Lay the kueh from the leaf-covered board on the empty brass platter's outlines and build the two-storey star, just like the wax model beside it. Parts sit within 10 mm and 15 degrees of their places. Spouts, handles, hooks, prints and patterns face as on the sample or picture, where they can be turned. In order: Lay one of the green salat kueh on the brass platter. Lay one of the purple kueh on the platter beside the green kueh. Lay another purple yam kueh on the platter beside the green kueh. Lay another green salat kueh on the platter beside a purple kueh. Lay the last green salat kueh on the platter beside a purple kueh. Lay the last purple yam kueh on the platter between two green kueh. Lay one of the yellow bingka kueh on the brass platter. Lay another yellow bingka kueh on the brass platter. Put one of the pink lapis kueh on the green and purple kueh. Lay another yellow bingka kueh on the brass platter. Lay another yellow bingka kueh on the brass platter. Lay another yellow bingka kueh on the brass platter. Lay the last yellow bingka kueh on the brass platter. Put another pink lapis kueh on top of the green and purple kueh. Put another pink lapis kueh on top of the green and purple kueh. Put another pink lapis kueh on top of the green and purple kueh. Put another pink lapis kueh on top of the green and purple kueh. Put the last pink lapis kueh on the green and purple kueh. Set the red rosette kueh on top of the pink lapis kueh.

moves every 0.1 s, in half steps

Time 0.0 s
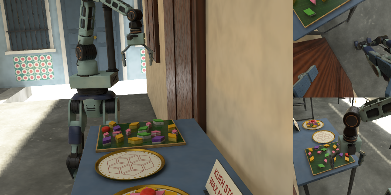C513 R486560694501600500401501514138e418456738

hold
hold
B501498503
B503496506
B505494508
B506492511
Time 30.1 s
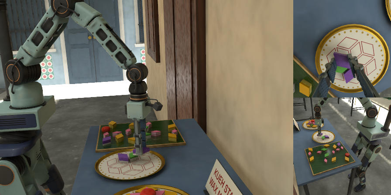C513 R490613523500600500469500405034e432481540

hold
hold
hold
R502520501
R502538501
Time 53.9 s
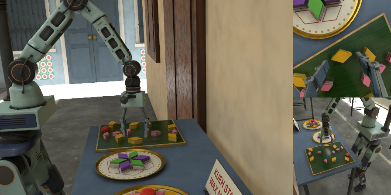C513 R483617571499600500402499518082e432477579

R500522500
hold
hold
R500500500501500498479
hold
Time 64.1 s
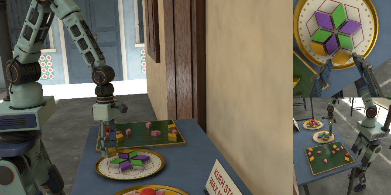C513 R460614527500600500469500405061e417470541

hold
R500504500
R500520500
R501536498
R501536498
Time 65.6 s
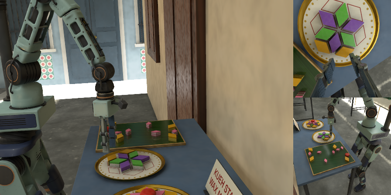C513 R460611531500600500468500405040e415468543

R501484572
R499492586502502501500
R500496593
R499498595500502500500
R501498596500502500500e504496542
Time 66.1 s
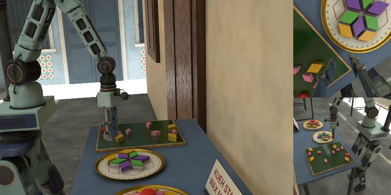C513 R460609555500600499466499406040e415464556

R500500598e506498538
R501502596502502501500
R500502598
R501502596500502500500
R501502587
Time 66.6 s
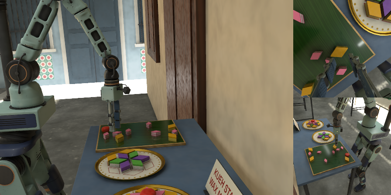C513 R460609581500600499465499406040e417464569

R501502573
R499504553503502499500
R499504535
R501502516
hold
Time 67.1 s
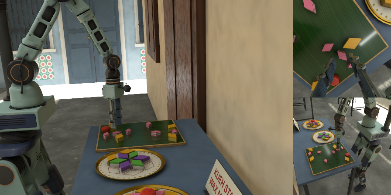C513 R460610592500600500464500407040e418465575

R500500500
hold
R500504500
R501522498
R501540498
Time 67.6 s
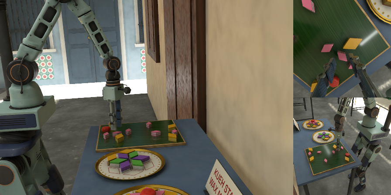C513 R460613592500600500464500407040e420467576

R501544498
R500538500500498500500
R500522500
R500506500
hold
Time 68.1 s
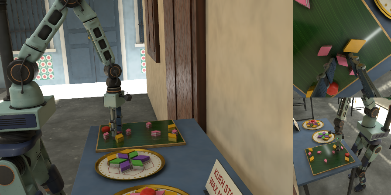C513 R460620592500600500464500407040e426471577

R500500500500500500481
R500500500
hold
hold
hold
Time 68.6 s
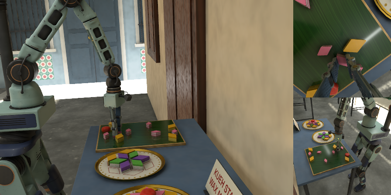C513 R460620592500600500464500407022e426471577

hold
R500476500
R501452498
R502448486500504500497
R504460469500510500496
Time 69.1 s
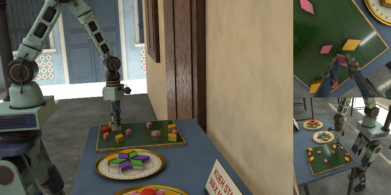C513 R461611590500600500463500407022e420467575

R511472445500514500509
R514484425500516500500
R517492408500518500500
R516498401499518502500
R516500397499518502500
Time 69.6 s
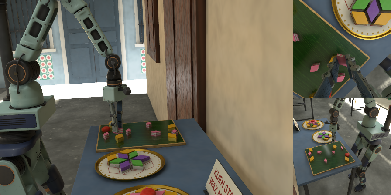C513 R465608567500600500448500414021e417465565

R518500398498518499500
R517500399498516499500
R517500399498516499500e505510452
R519502396500518500500
R518502398500518500500
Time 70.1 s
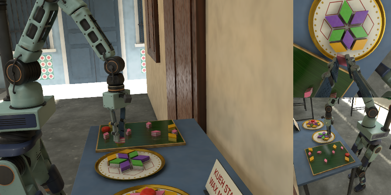C513 R469608539500600501435501424021e418467552

R514502409498518499500
R513502422498518499500
R509506444498514499500
R506508463498510499500
R501504483
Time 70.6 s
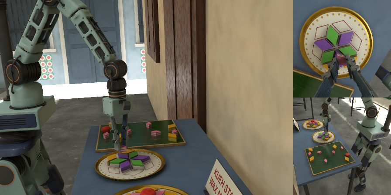C513 R472609523500600500426500433021e421471544

R501500494
hold
R502500501
hold
hold
